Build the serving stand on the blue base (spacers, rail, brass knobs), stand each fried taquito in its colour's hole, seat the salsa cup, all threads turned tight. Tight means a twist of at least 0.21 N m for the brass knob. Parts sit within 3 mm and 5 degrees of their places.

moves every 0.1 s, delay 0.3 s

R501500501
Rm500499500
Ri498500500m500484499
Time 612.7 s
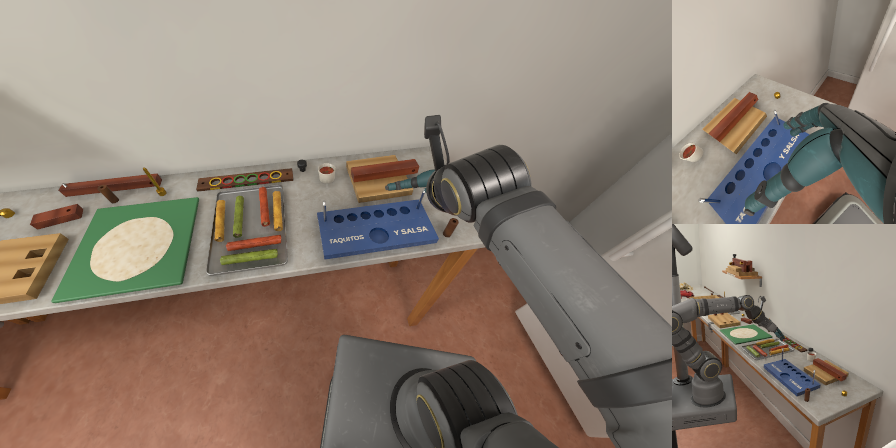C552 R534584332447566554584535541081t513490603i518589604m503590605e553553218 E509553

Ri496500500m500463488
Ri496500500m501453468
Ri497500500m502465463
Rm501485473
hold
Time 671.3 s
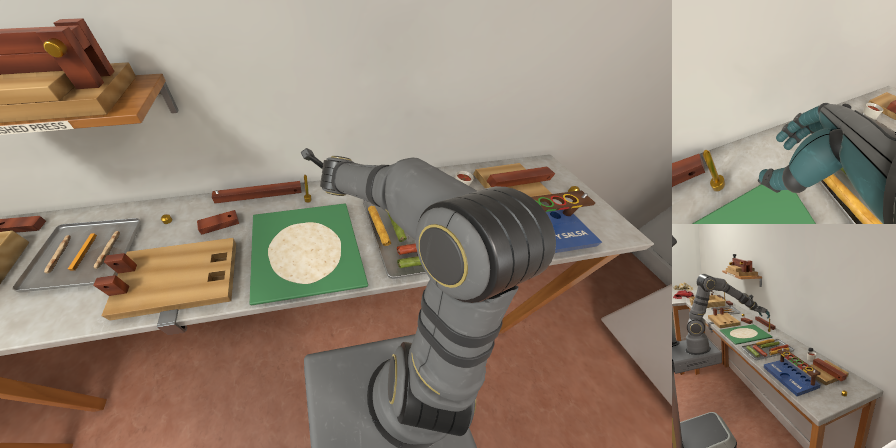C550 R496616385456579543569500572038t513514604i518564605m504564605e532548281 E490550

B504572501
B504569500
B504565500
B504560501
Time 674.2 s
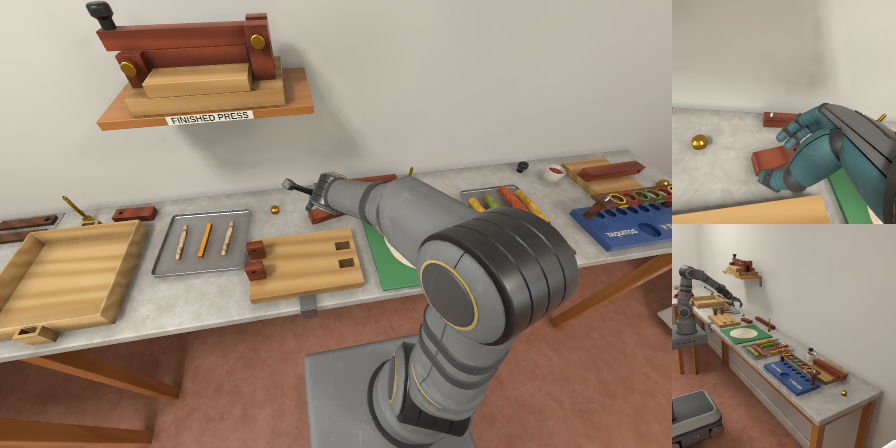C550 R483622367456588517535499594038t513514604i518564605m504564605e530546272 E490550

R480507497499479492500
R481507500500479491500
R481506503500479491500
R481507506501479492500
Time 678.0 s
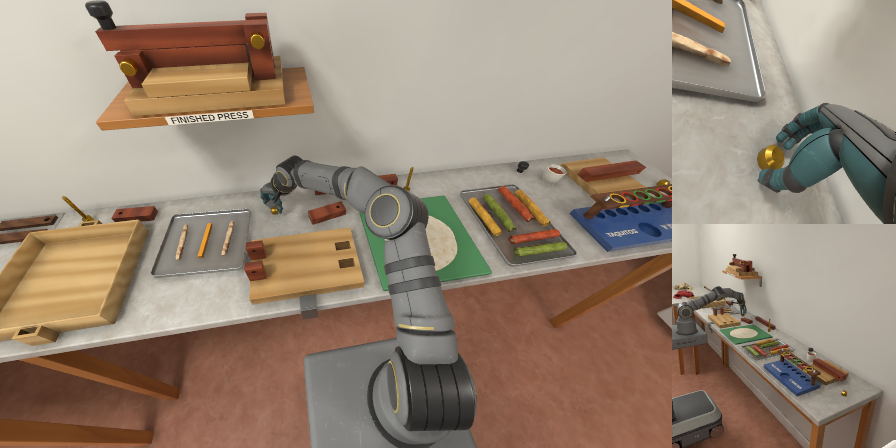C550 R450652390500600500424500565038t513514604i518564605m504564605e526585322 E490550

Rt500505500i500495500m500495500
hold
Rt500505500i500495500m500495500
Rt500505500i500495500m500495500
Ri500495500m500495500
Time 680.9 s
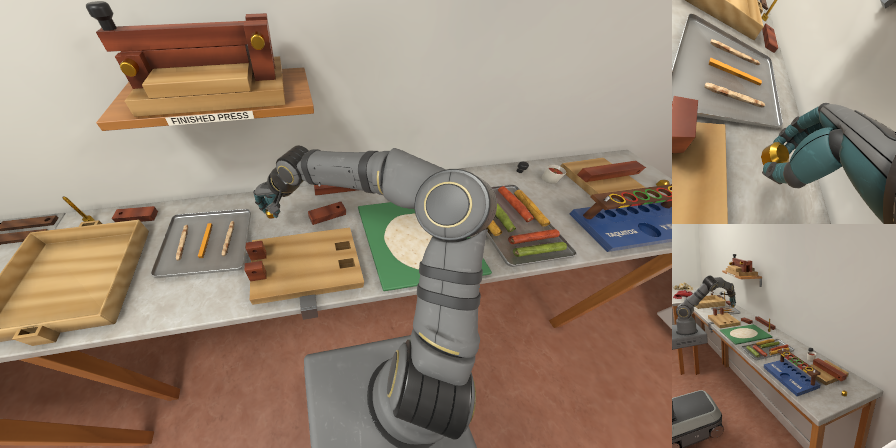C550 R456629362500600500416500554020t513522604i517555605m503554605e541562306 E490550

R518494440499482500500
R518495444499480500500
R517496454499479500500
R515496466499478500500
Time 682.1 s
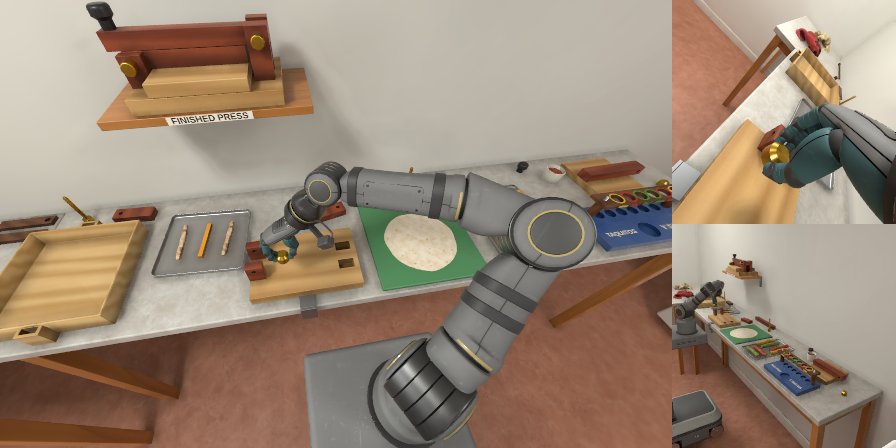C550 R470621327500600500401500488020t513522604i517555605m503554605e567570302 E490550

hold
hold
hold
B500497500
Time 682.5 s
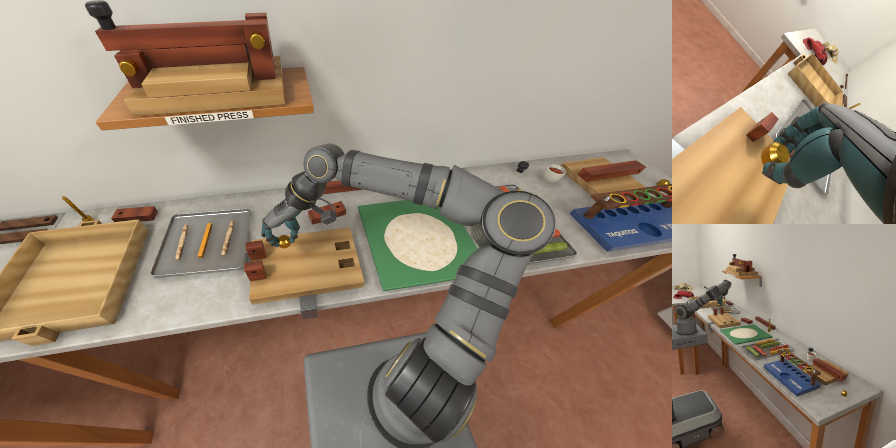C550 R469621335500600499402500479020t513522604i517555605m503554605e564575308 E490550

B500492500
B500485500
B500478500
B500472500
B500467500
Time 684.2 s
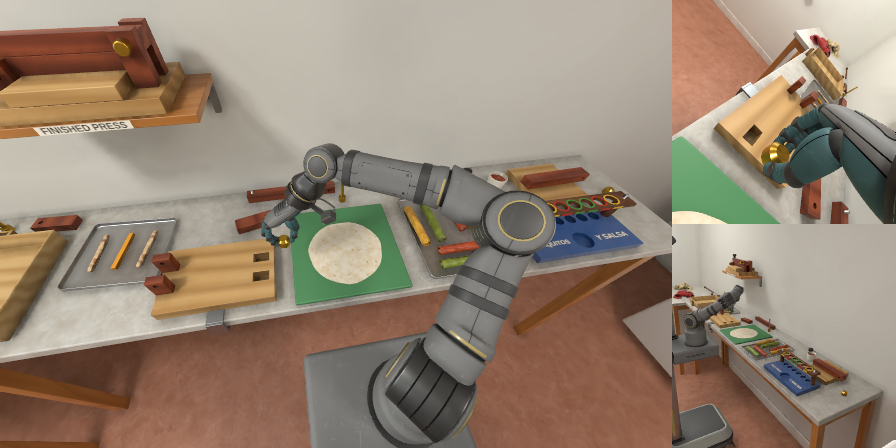C550 R469621335501600499402500479020t513522604i517555605m503554605e564575308 E490550

B500423500
B500422500
B500423500
B500424500
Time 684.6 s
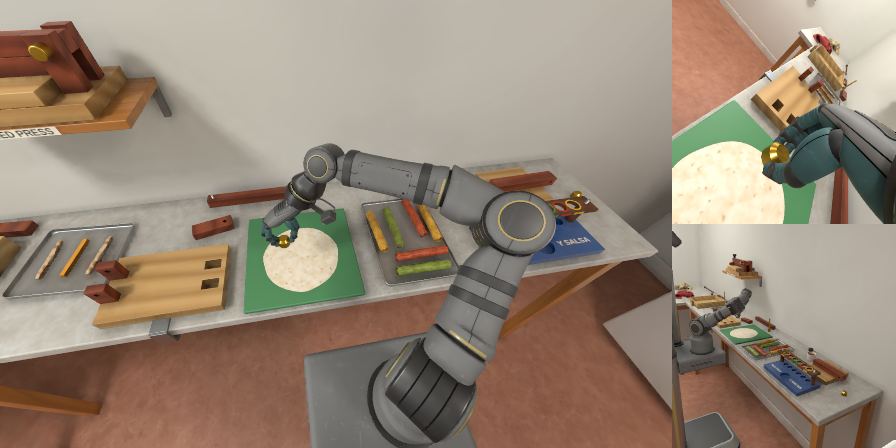C550 R469621335501600499402500479020t513522604i517555605m503554605e564575308 E490550

B500425501
B500427501
B500430500
B500434500
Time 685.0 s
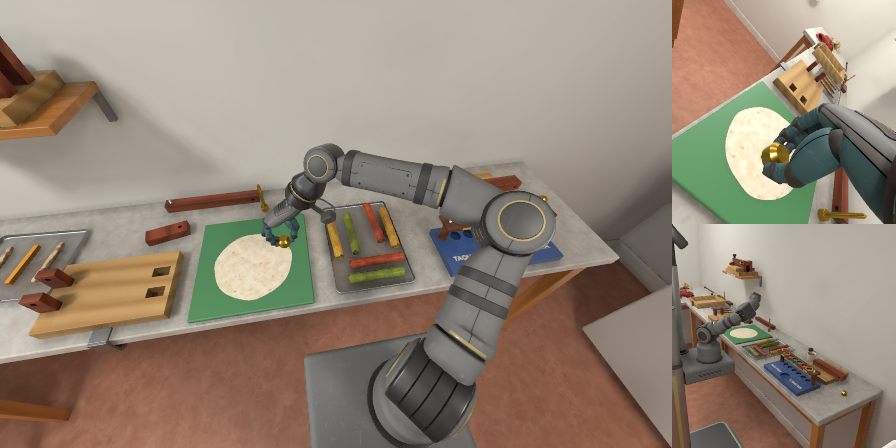C550 R469621335500600499402500479020t513522604i517555605m503554605e564575308 E490550

B500437500
B500441500
B499445500
B499450500
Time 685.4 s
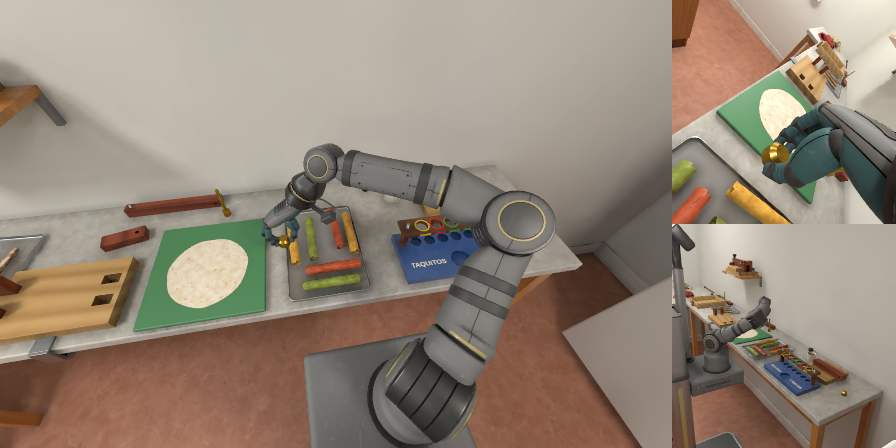C550 R469621335500600499402500479020t513522604i517555605m503554605e564575308 E490550

B500455500
B500460500
B500465500
B500472500
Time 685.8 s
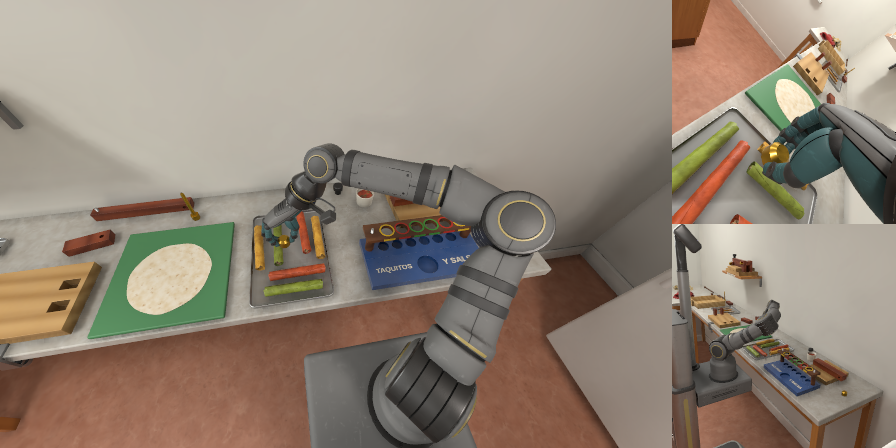C550 R469621335500600499402500479020t513522604i517555605m503554605e564575308 E490550

B500478500
B500484500
B500490500
hold
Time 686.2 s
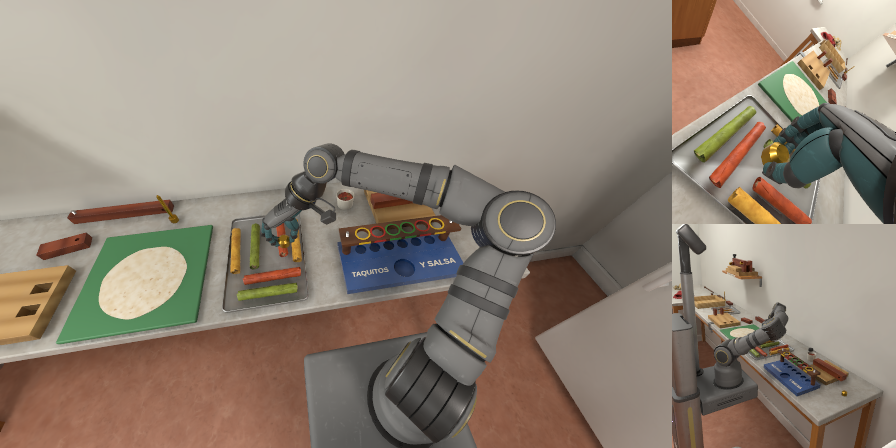C550 R469621335500600499402500479020t513522604i517555605m503554605e563575308 E490550

hold
hold
hold
hold
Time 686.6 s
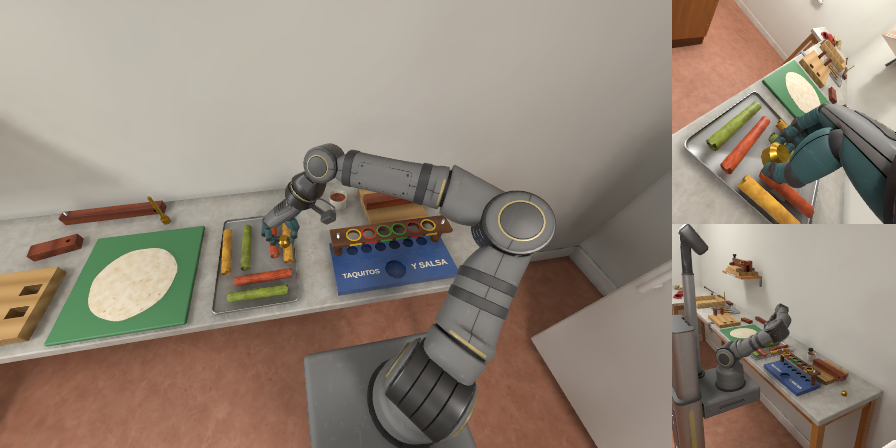C550 R469621335500600499402500479020t513522604i517555605m503554605e563575308 E490550

R508499503500494500500
R516499506500488500500
R523500508500482500500
R526500509500479500500
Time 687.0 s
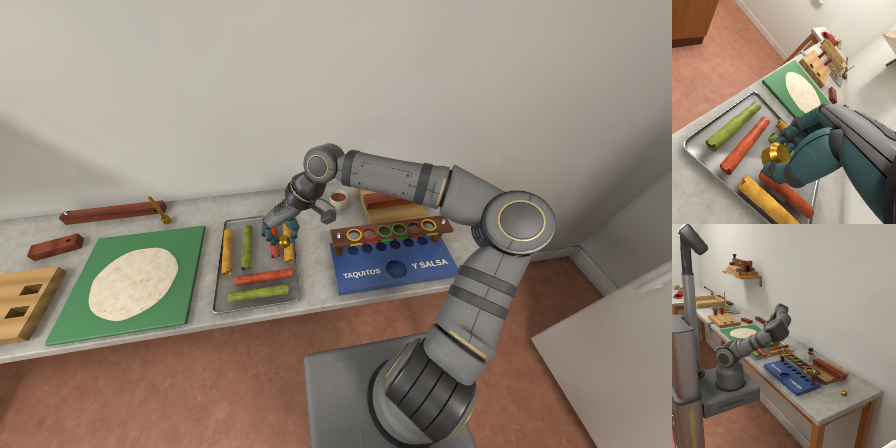C550 R469621335501600499402500479020t513522604i517555605m503554605e564575308 E490550

R527500510500478500500
R528499510500477500500
R528499510500477500500
R528499510500477500500
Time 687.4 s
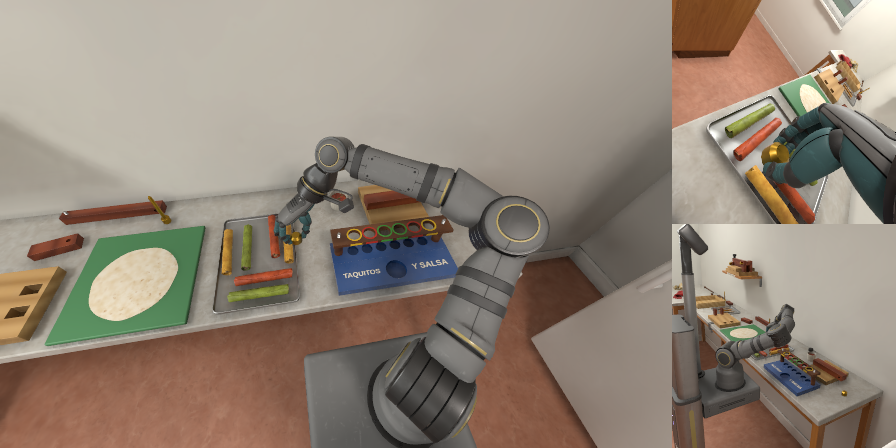C550 R477621338500600500409500458020t513522604i517555605m503554605e566580310 E490550

R528500510500478500500
R528500510500478500500t500515496m500496499
R527500510500478499500
R527500510500478499500
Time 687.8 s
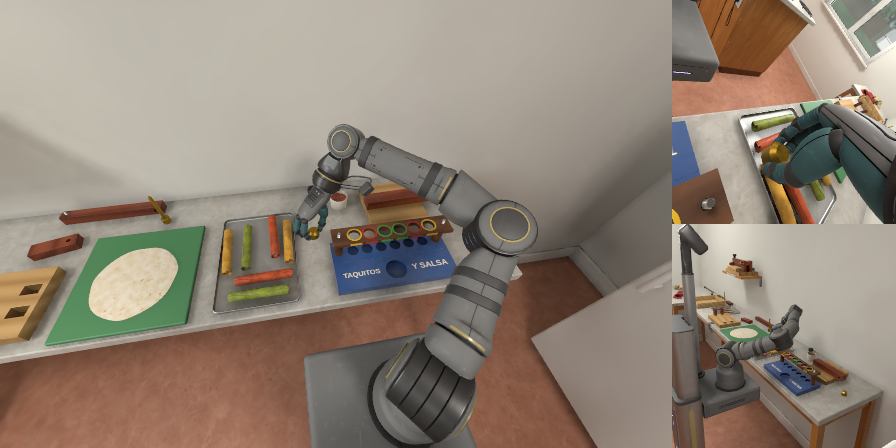C550 R487621342500600500425500434020t513522604i517555605m503554605e566585313 E490550

R524505509500480499500
R520508507500484500500e498511506
R513508504500490500500
hold
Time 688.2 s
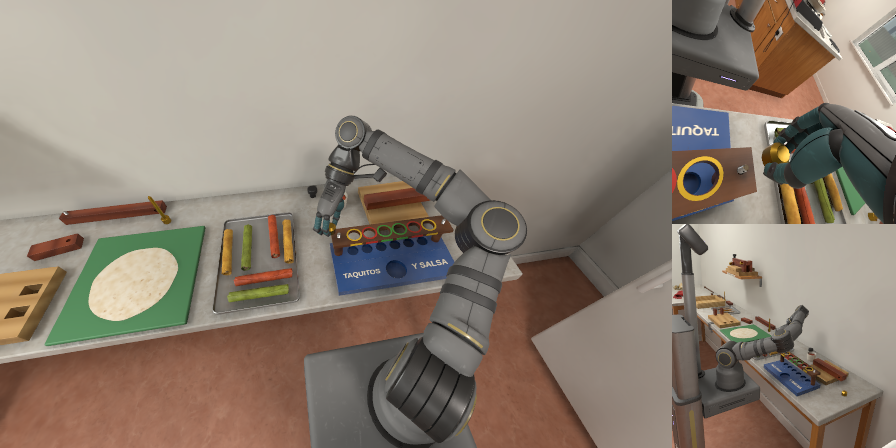C550 R497621345500600500445500416020t512523604i517555605m503555605e565588315 E490550

hold
hold
hold
hold
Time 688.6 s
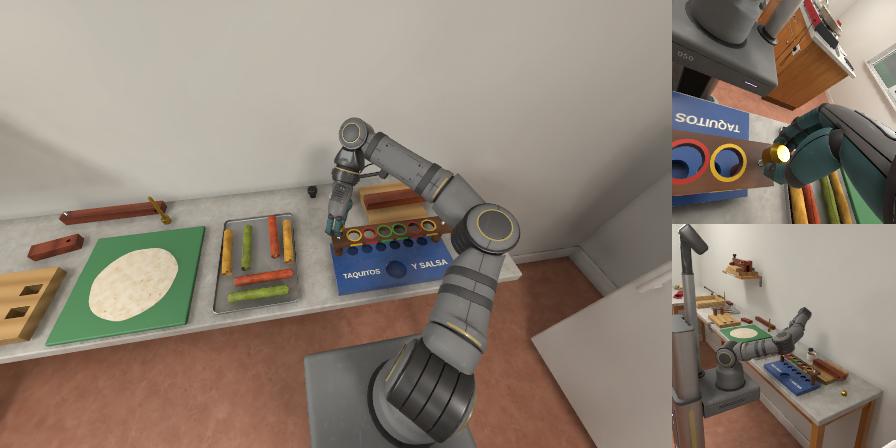C550 R501624347500600500456500410020t511523604i517555605m503555605e564591317 E490550

Rt503514496i500488496e498492498
Re496478493
Re492466489
R500499500e488461486
Re485462485
Re481464485
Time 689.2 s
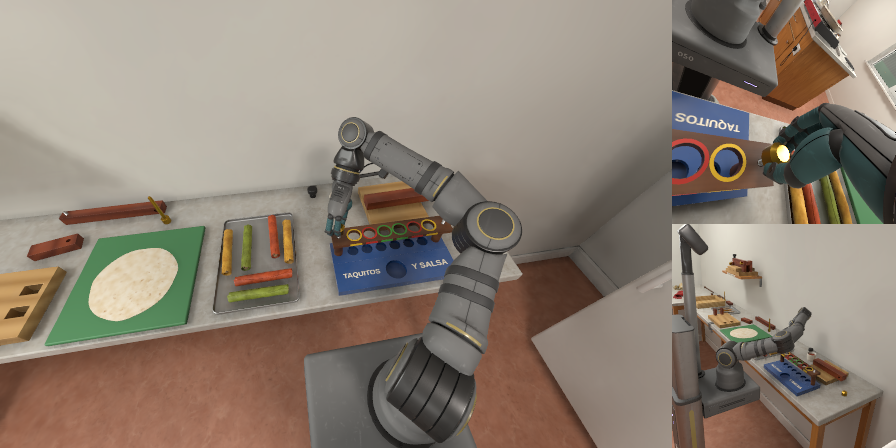C550 R501624347500600500456500410020t512522604i518555605m503554605e564588316 E490550

Re479467486
Re477471487
hold
hold
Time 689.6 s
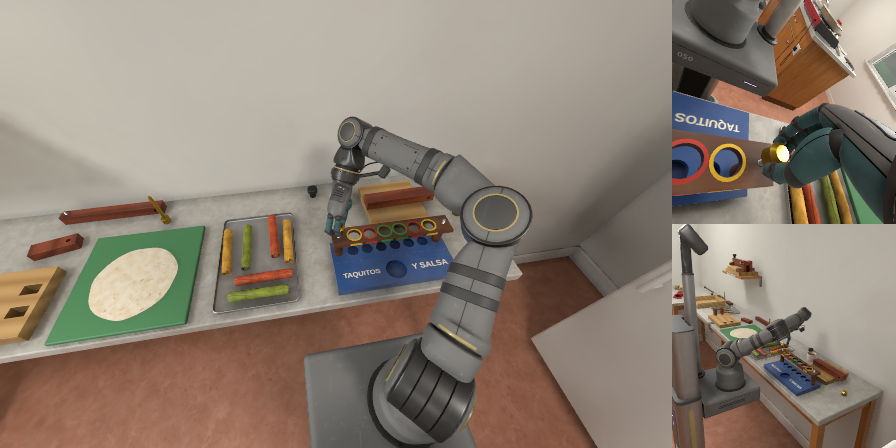C550 R501624347500600500456500410020t513522604i518555605m503554605e559575311 E490550

hold
R501502500
R501505500
R501507500
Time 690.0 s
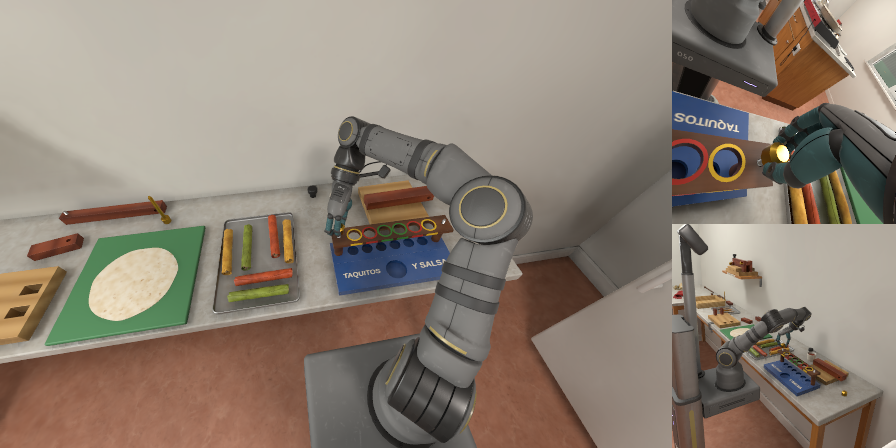C550 R501624347500600500456500410020t513522604i518555605m503554605e553567307 E490550

R500507500
R500505500
R500504500
hold
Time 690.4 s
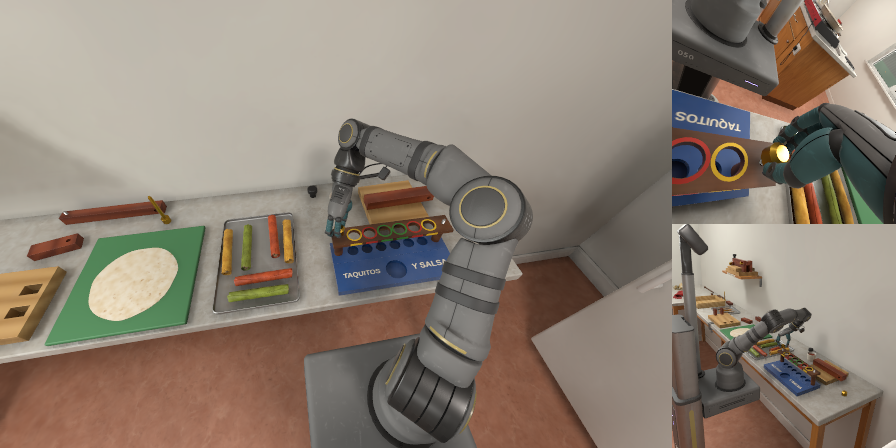C550 R501625347500600500456500410020t513522604i518555605m503554605e554568308 E490550

hold
hold
R501501500
R501503500
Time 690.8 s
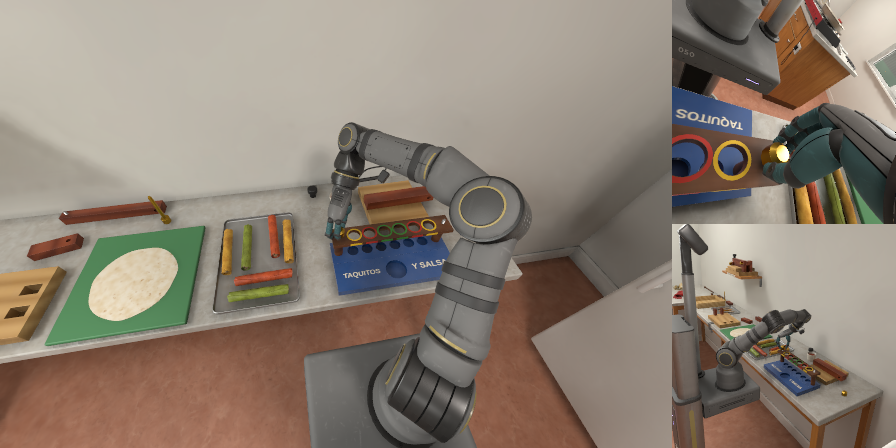C550 R501627347500600500456500410020t513522604i518555605m503554605e554568308 E490550

R501504500
R500504500500501500500
R500502500500510500500
R501501500500522500500
R501500500500539500500
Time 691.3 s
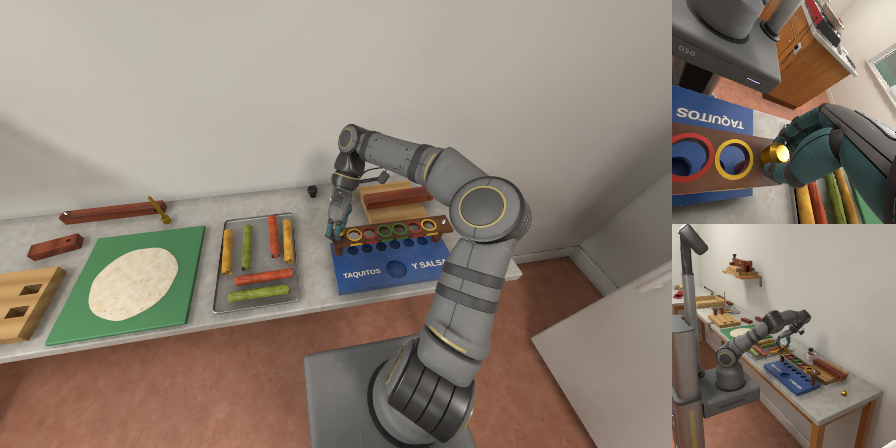C550 R501628347500600500456500410020t512522604i518555605m503554605e554568308 E490550

R501500499500551500500
R500500499500559500500e503467452
R500500499500562500500t504515496m501496499
R500500499500562501500
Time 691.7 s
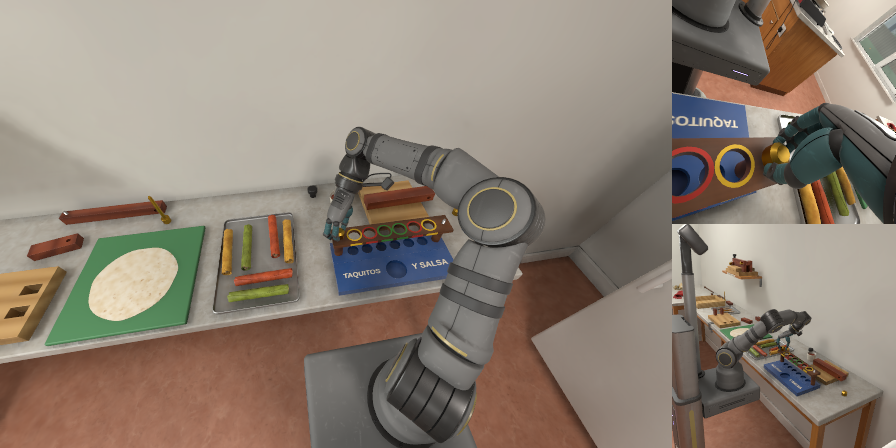C550 R501629347500600500436500423020t512522604i518555605m503554605e556566304 E490550

R500500499500560501500
R500500499500550500500
R500501499499539500500e460483464
R500502499499531500500t506516496i498489497e483492476
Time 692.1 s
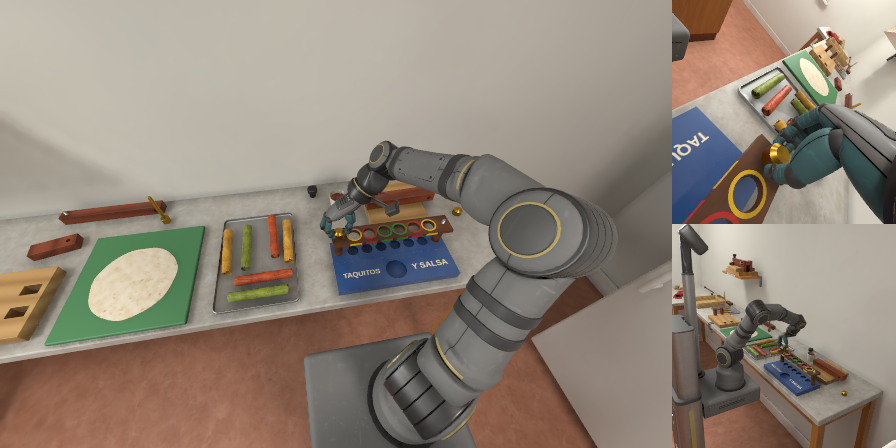C550 R501628347500600500401500486020t511522604i518554605m503554605e555553286 E490550

R500502499499528500500
R500501499500532500500
R500501499500539500500
R500501499500545500500
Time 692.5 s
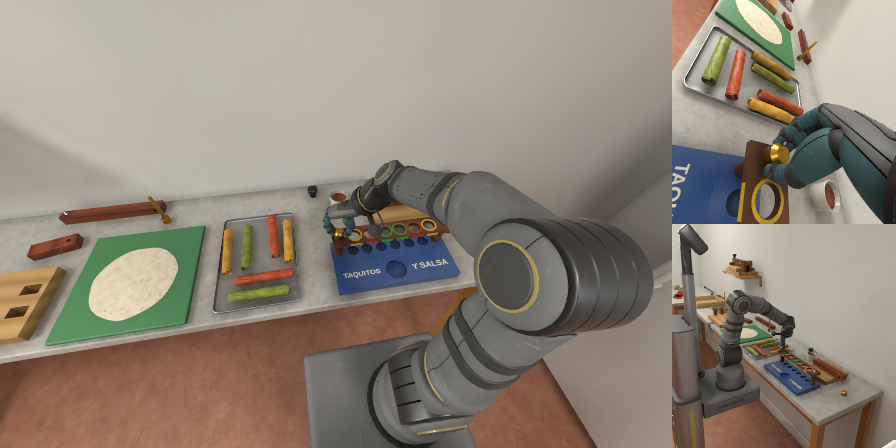C550 R501629347500600500408500540020t511522604i518555605m504555605e543546271 E490550

R499502499500541500500
R499502499500535500500t503514496m500495498
R499502499500530500500
R499502499500529500500
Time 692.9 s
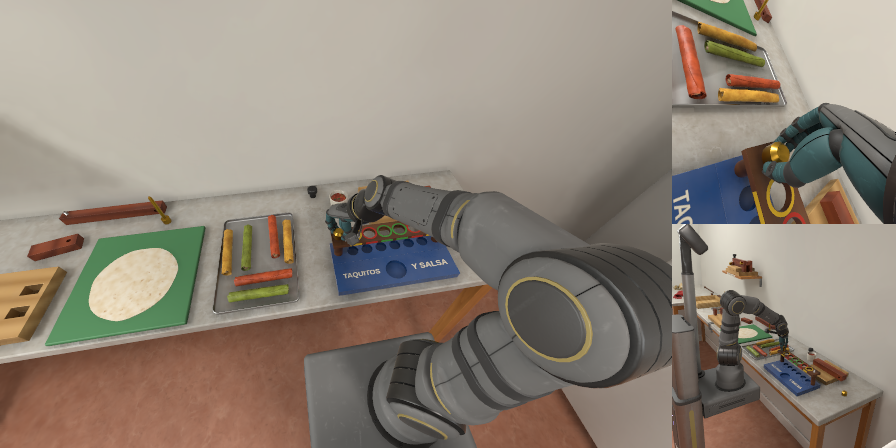C550 R501629347500600500435500576020t513523604i517556606m504555605e545546264 E490550

R499502499500534500500
R499501500500541499500
R499501500500547499500
R499501500500553499500e472499520
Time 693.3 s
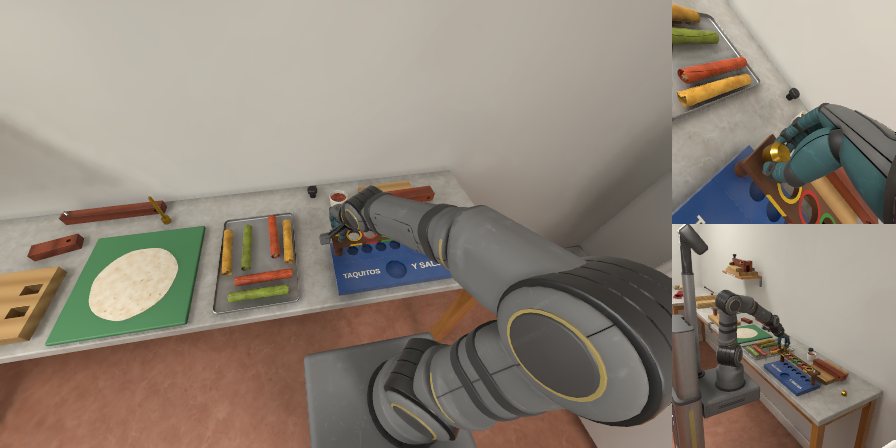C550 R501629347500600500471500596020t513523604i517556606m503555605e544546261 E490550

R500502501501558500500
R500502501501561499500
R500502501500562499500e425509509
R499501501500562499500
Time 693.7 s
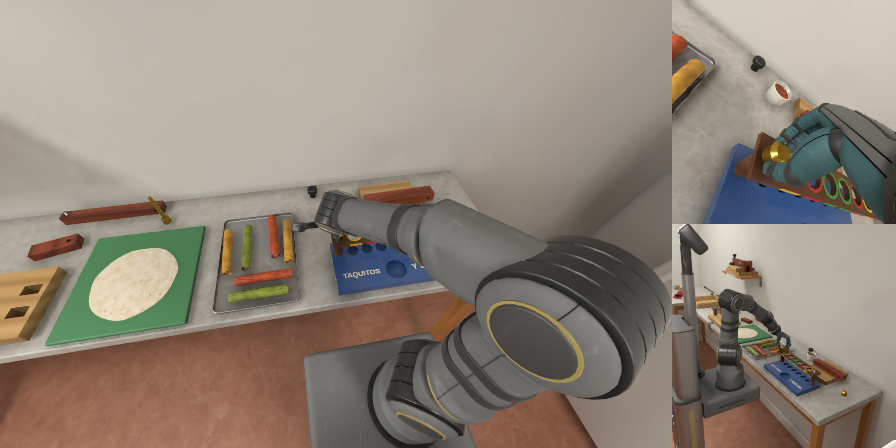C550 R501629347499600499525501597020t513523604i517556606m503555605e539546265 E490550

R499499501501562499500t500514496i500488496m501497499
R499500501501562499500
R500500501500561500500e451532528
R500500501500561500500
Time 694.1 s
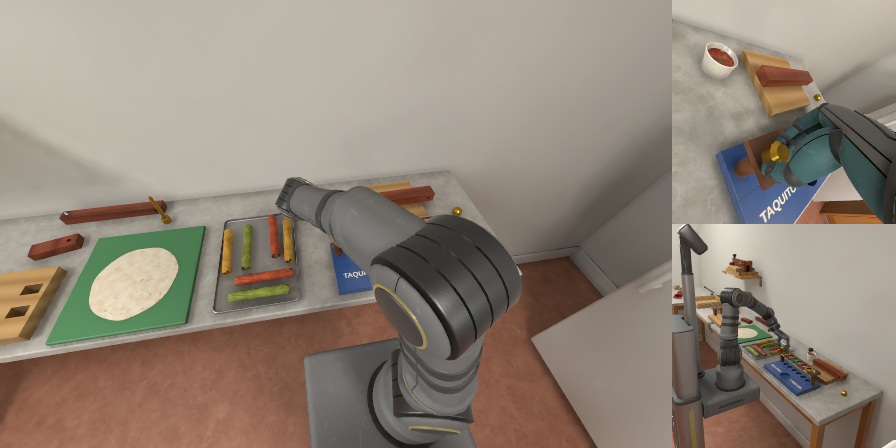C550 R501629347500600499585501553020t515522604i517555606m503553605e516548270 E490550

R500500501500558500500e478528537
R500500501500549500500
R500501501500535500500t502509498i500492498m500497499
R500500501500520501500t501502500i500498500m500499500
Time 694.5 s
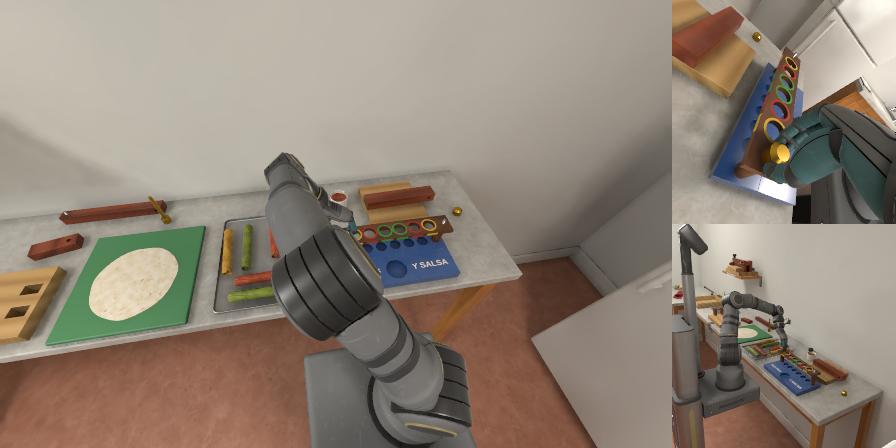C550 R501629347500600501598500480020t512522604i517555605m504554605e497559278 E490550

Rt500499500i500501500m500501500
Rt500498500i500501500m500501500
Rt500498500i500501500m500502500
Rt501497500i499502500m500502500
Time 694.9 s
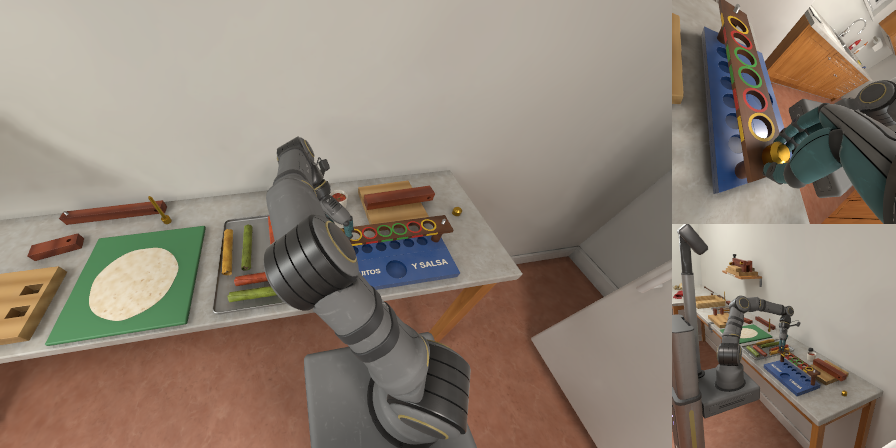C550 R501629347501600501577500436021t512522604i518556606m504555605e493566287 E490550

Rt501496500i499505500m500506500
Ri500505499
R501500500i500503500m500503500
Ri501500500
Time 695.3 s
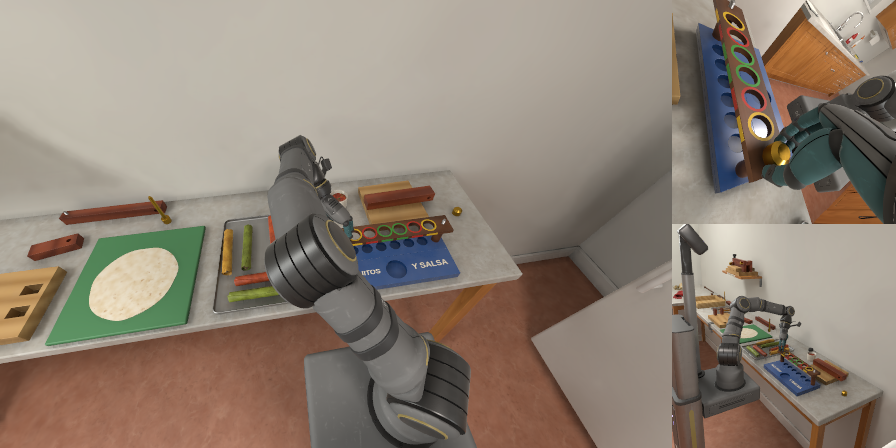C550 R501629347500600501576500434027t512519604i517559606m504558606e493566287 E490550

hold
hold
R501500500500489500500
R501500500500476500500e504490486
R501499500500459500500
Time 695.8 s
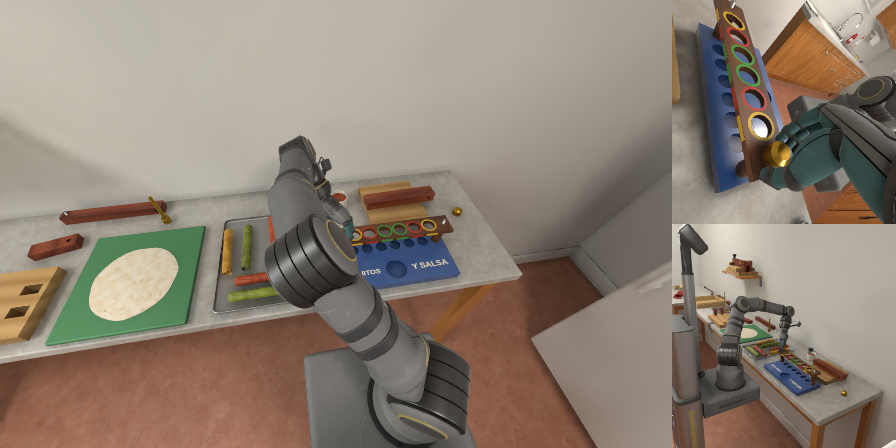C550 R501629347500600501576500435033t513517604i518562606m504562606e493566287 E490550

R501499500500447500500e518474468
R501499500500439500500
R501499500500436500500e542467467
R502499500500436499500
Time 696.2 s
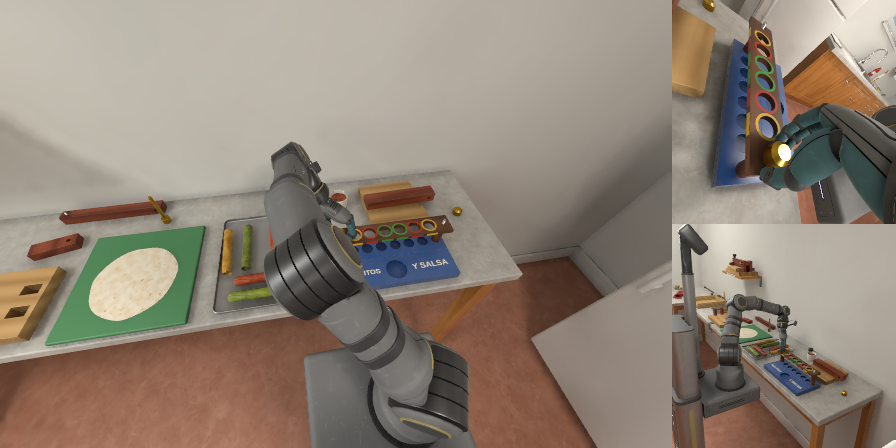C550 R501629347500600500593500463033t513517604i518562606m504562606e494563283 E490550

R501500501500437500500
R501500501500437500500
R501501501500437500500e594488504
R501501500500436500500
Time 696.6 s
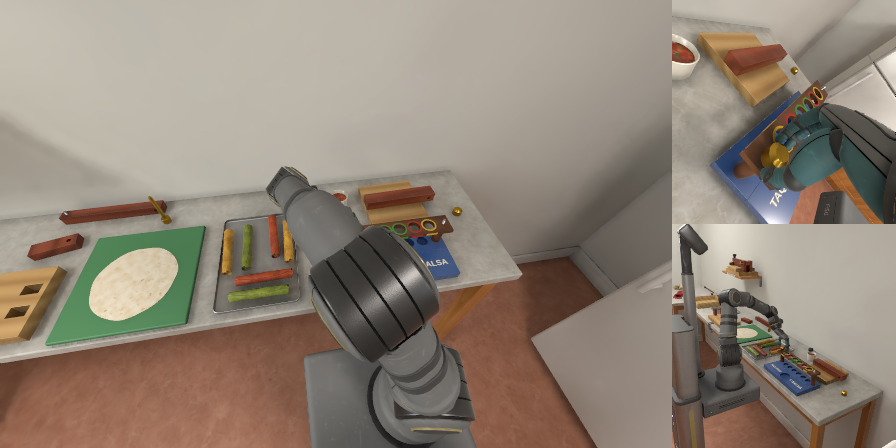C550 R501629347500600500591500540033t513517604i518562606m504562606e507551271 E490550

R501499501500436501500e590511505
R500499501500436501500
R501499501500437501500
R501499501501437500500
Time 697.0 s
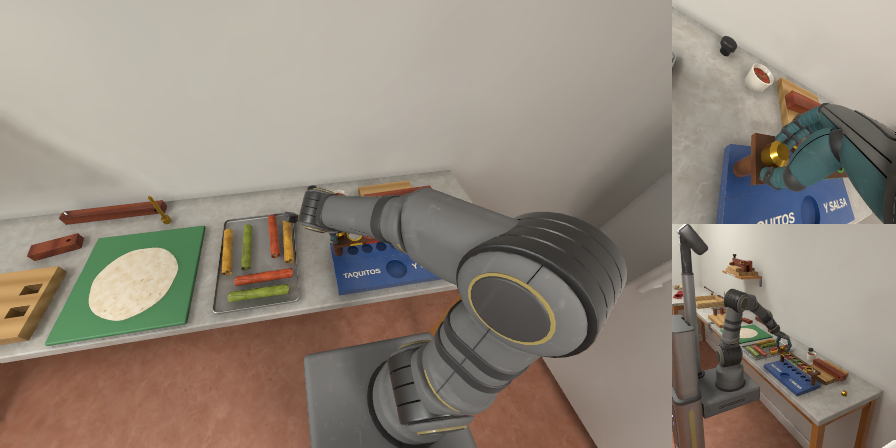C550 R501629347500600499535500594033t513517604i518562606m504562606e538546270 E490550

R501499501500437500500
R501499501500436500500
R501501501500436500500
R500501501500435500500e528580550
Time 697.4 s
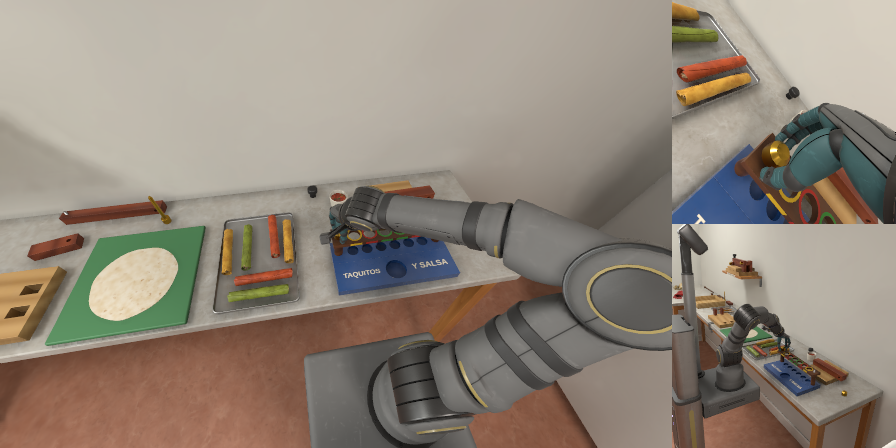C550 R501629347500600500458500591033t513517604i518562606m504562606e567556274 E490550

R500501500500435500500
R500500500499435500500
R500500500500436500500e476537549
R500499500500436500500
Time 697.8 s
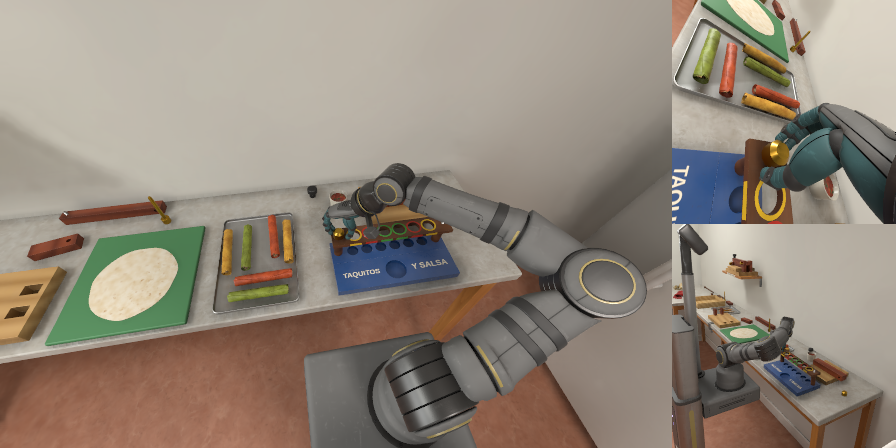C550 R501629347500600500406500534033t513517604i518562606m504562606e587583289 E490550

R500499500500436500500
R501499501500436500500
R500499501500436500500e453487531
R500499501500436500500e451469522
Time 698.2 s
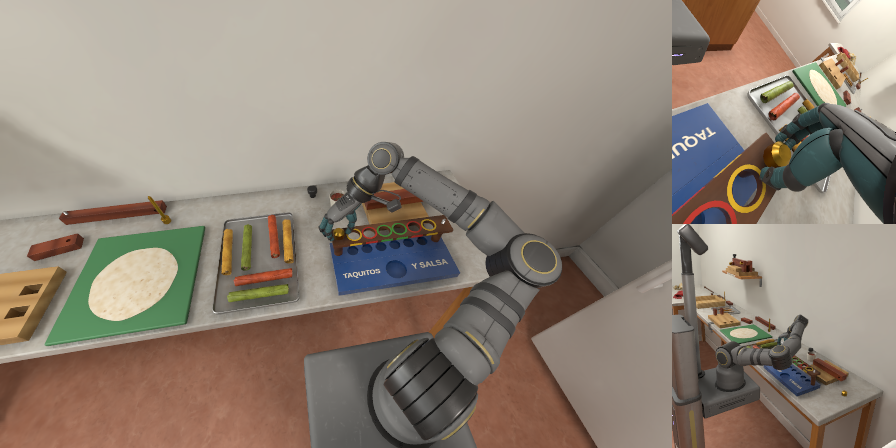C550 R501629347500600500410500456033t513517604i518562606m504562606e580599306 E490550

R500498500501438499500e453459513
R501497500501447500500e461464506
R501497500501460500500e470471501
R501498500500477500500
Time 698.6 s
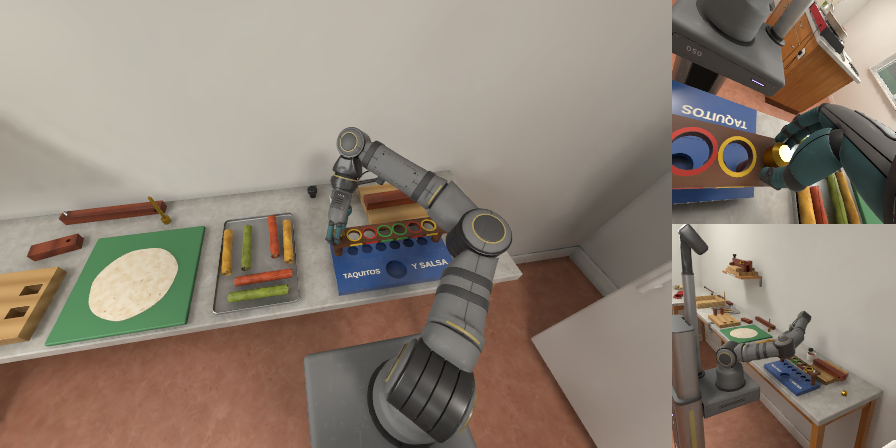C550 R501629347500600499469499405033t513517604i518562606m504562606e564596318 E490550

R501499500
R501500500500497500500
Rt500503500i500496500m500497500
Rt500505500i500494500m500494500
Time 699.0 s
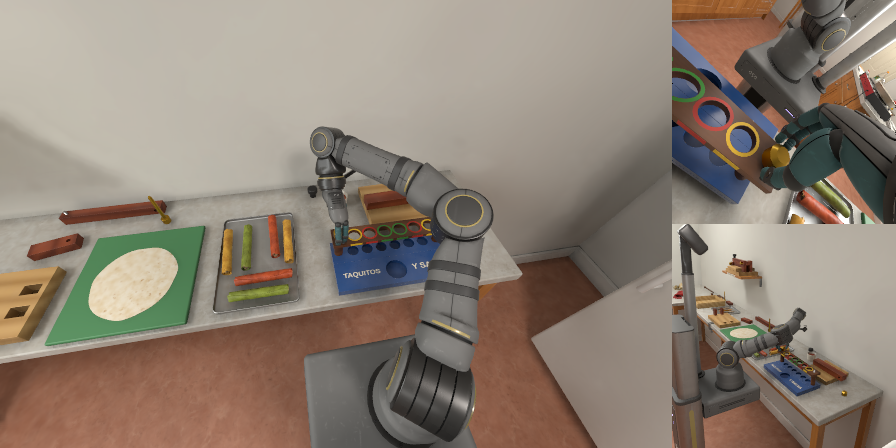C550 R502629347500600499515499401033t513517604i518562606m504562606e553585320 E490550

Rt500505500i500494500
Rt500499500i500494500m500494500
Rt500499500i500494500m500494500
Rt500501500i500498500m500499500
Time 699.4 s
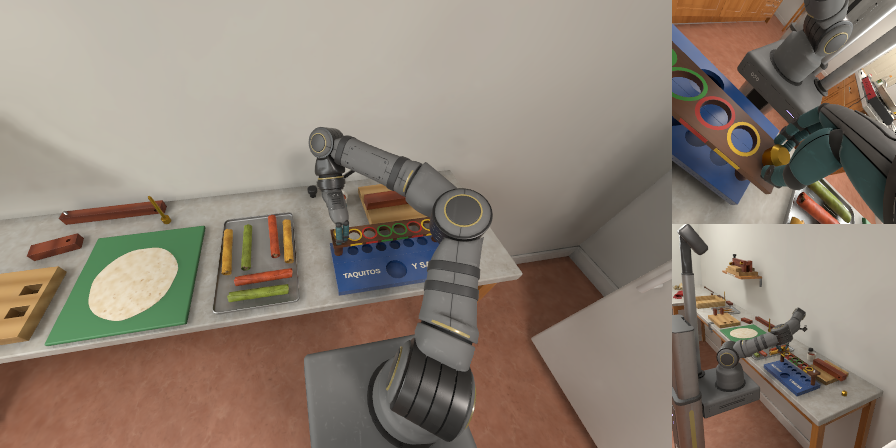C550 R502629347500600500516500401026t513519604i518558606m504558606e552585320 E490550

Rt500508499i499496499m500499499
Rt501514497i499493497m500498498
R500499501500502500500t501517496i499490497m500495498e499495498
R500499500500511500500i500490497m500495498e502488494
R500499500500524500500t501511498i500492498
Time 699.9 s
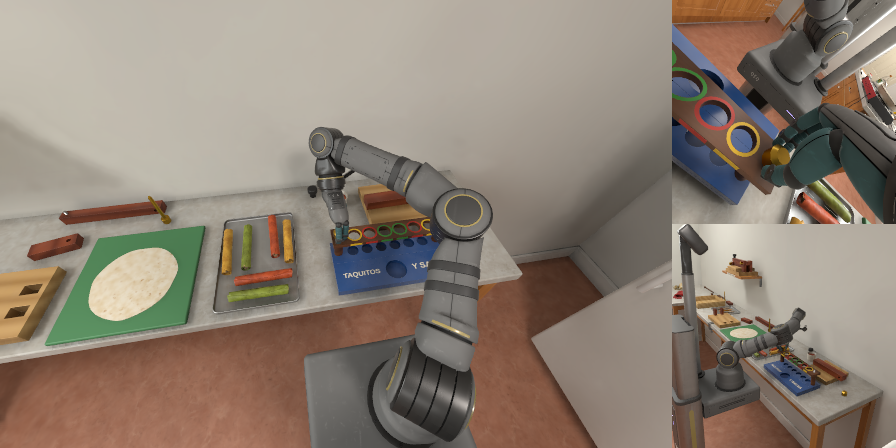C550 R502629347500600500516500401023t513520605i518554606m504555606e552585320 E490550

R500500499501540500500
R501500500501553500500m500496499
R501500500500561500500
R500500500500564500500t502513497i499491497
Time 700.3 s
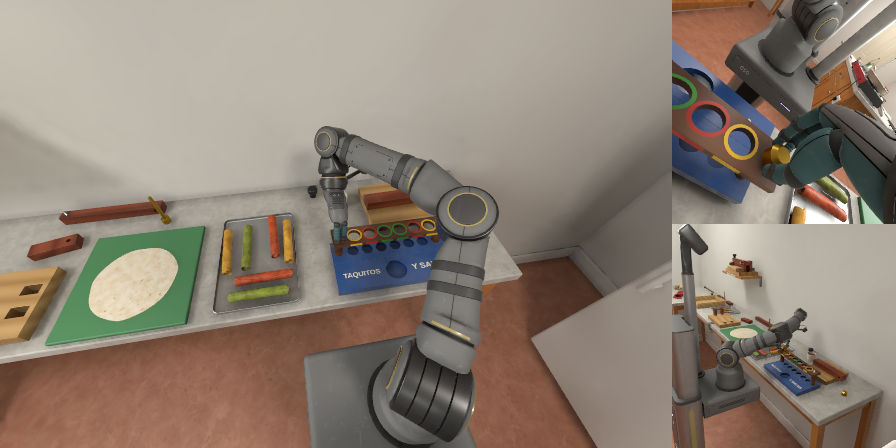C550 R502629347500600500498500400021t512521605i518554606m503555605e553583318 E490550

R500500500500564501500t503514496i499490496m500495498
R500500500500564501500t503515496i499489496m500494498
R501500501500564501500
R501500501500564500500
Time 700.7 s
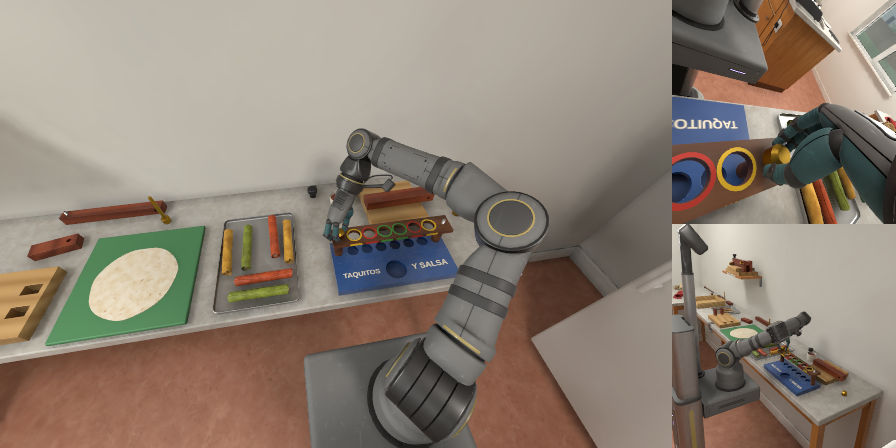C550 R501629346501600500431501428021t512521605i518554606m503555605e565577309 E490550

R501499501500564500500
R501499501500564500500
R501499501500564500500
R502500501500562500500
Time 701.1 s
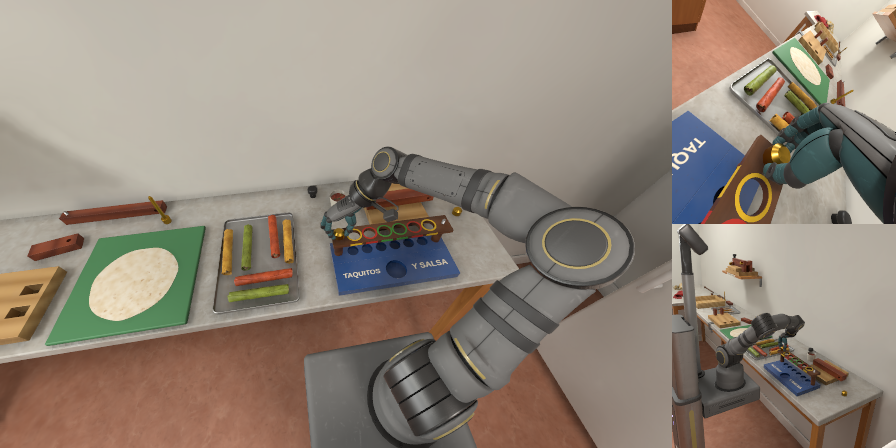C550 R501629346500600500400500499020t512522604i518554605m503555605e571565290 E490550

R502501501500555500500e449476458
R502501500500546500500
R502501500500540500500e469493480
R502501499500538499500i498486496
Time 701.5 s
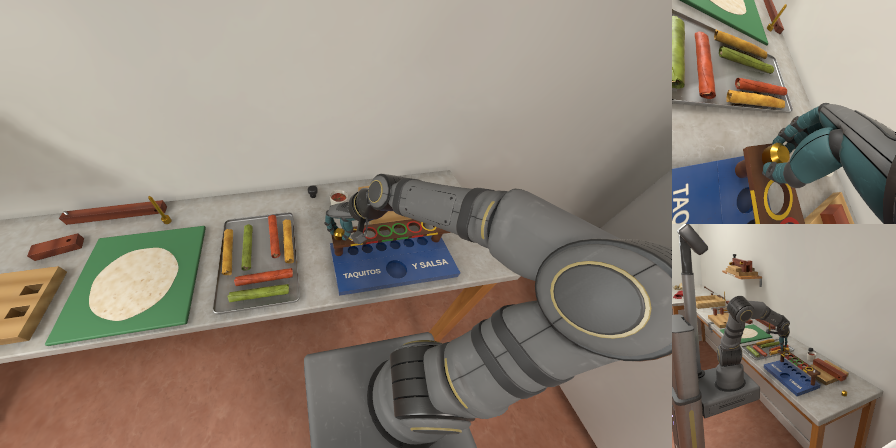C550 R501629347500600500428500570020t513522604i519555606m503555606e558550269 E490550

R502501500500537499500
R502501500500536499500
R503500500500537499500
R503500500500546499500
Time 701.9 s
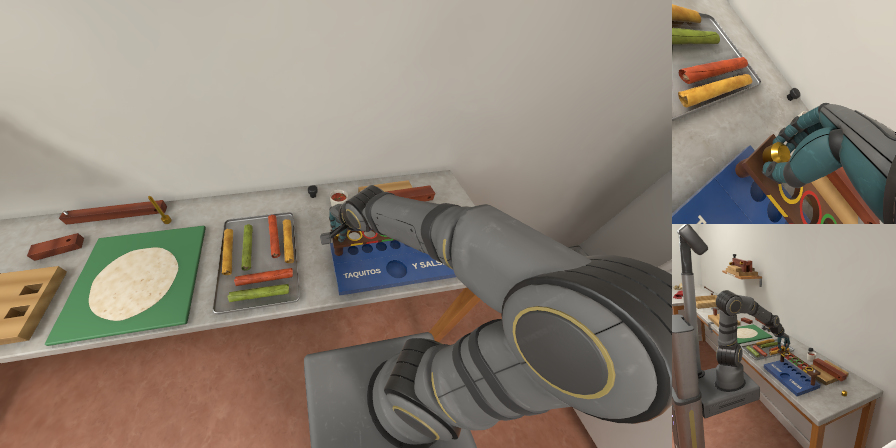C550 R501629347499600500472500596020t513523604i518556606m503555605e545546261 E490550

R503501500500555499500
R502501500500562499500
R503501500500564498500t499513496e436505517
R503500499500565498500e422513509
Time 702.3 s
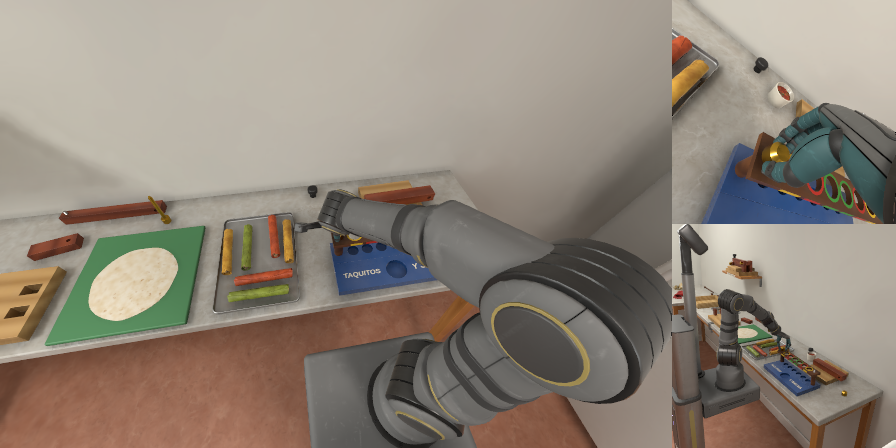C550 R501629347499600499522501598020t515523604i517556606m503554605e541546264 E490550

R502498499501565498500
R501498499501566498500t498516496i500489496m501498500
R501499499500564499500e441532525
R501499499499564500500
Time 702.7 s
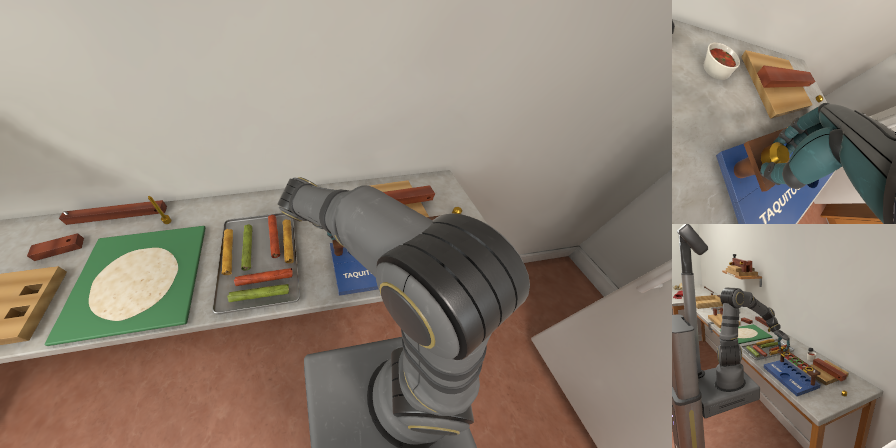C550 R502629347499600499585501553020t515520604i517554606m503552604e521547270 E490550

R501499499499562500500e472530537
R501499499499553500500
R500499499499540500500t502512497i499492498m500498499
R500499499499523500500t501504499i500497499m500499499
